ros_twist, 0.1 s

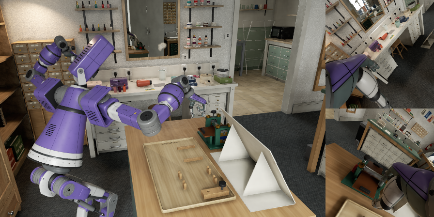R 368 -592 1044, 0 0 -100, 64 -76 0, 24, tips 15 19 124, 15 74 126, 6 43 74, -10 40 66. L 402 381 1205, 0 0 -100, -94 -34 0, 96, tips 15 12 123, 21 -106 124, 4 -106 125, -13 -107 122. Base. Camera -777 -1054 1580, 80 48 -37, 51 -86 -2

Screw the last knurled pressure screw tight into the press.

right_twist: {linear: {x: -0.232, y: -0.016, z: -0.041}, angular: {x: 0.00, y: -0.03, z: -0.26}}
right_gripper: {position: 0.024}
right_thumb: {thumb_x: 0.000, thumb_y: 0.000, thumb_z: 0.000}
right_index: {index_x: 0.000, index_y: 0.000, index_z: 0.000}
right_middle: {middle_x: 0.000, middle_y: 0.000, middle_z: 0.000}
right_ring: {ring_x: 0.000, ring_y: 0.000, ring_z: 0.000}
left_twist: {linear: {x: 0.000, y: 0.000, z: 0.000}, angular: {x: 0.00, y: 0.00, z: 0.00}}
left_gripper: {position: 0.096}
left_thumb: {thumb_x: 0.000, thumb_y: 0.000, thumb_z: 0.000}
left_index: {index_x: 0.000, index_y: 0.000, index_z: 0.000}
left_middle: {middle_x: 0.000, middle_y: 0.000, middle_z: 0.000}
left_ring: {ring_x: 0.000, ring_y: 0.000, ring_z: 0.000}
cmd_vel: {linear: {x: 0.000, y: 0.000}, angular: {z: 0.00}}
